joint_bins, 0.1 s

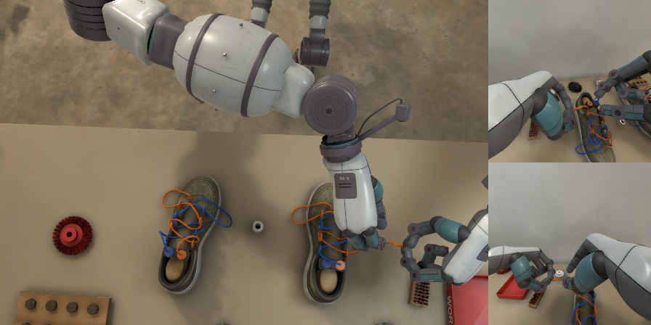R joints 147 19 -94 94 -122 57 -75, 855 213 248, 22 54 -82, 97 -10 20, 3, tips 21 41 153, 24 75 155, 9 54 93. L joints 132 60 -80 88 104 -59 43, 869 280 187, -8 -63 -77, -99 -1 12, 0, tips 24 -49 133, 29 -65 136, 9 -56 79. Torso joints 240. Base. Camera 980 5 1023, -27 -6 -96, -16 99 -1

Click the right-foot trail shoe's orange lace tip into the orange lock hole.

127 126 127 127 126 128 129 7 128 128 128 128 128 128 128 128 128 128 128 128 128 128 128 128 0 128 129 129 128 128 128 128 128 128 128 128 128 128
